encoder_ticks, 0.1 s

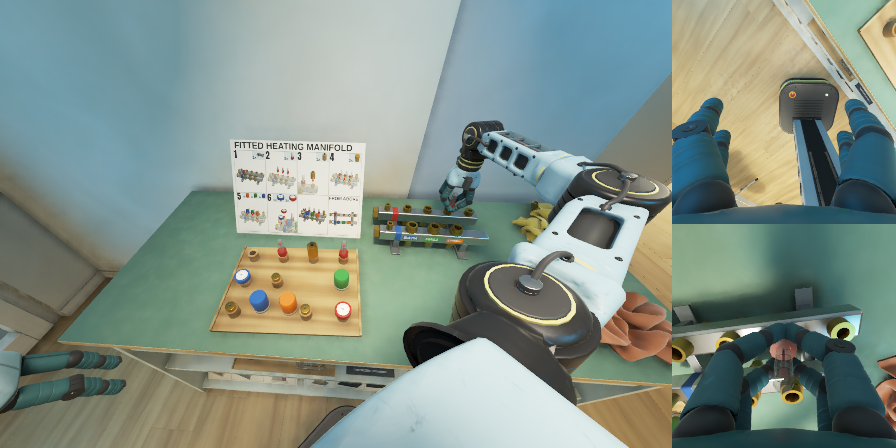R joints 78 101 -83 69 -87 86 -68, 290 -697 109, 0 0 -100, -81 -59 0, 0, tips 19 -4 130, 19 5 130, -19 5 130, -19 -5 130. L joints 80 55 -61 126 -83 110 -19, 368 183 208, 0 0 -100, 0 -100 0, 112, tips 19 66 131, 19 -66 131, -19 -66 131, -19 66 131. Torso joints 612. Base. Head -41 44. Camera 114 -56 556, 54 -48 -69, -66 -75 0
2936,3197,1103,2835,1064,3030,1274,0,19,-4,130,19,5,130,-19,5,130,-19,-5,130,2954,2669,1352,3482,1107,3298,1835,112,19,66,131,19,-66,131,-19,-66,131,-19,66,131,612,0,0,2048,1578,2545

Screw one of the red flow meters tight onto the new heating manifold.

2919,3194,1118,2830,1069,3032,1704,0,18,19,115,19,-31,102,-19,-29,104,-19,28,104,2954,2668,1352,3482,1107,3299,1835,112,19,66,131,19,-66,131,-19,-66,131,-19,66,131,612,0,0,2048,1579,2545
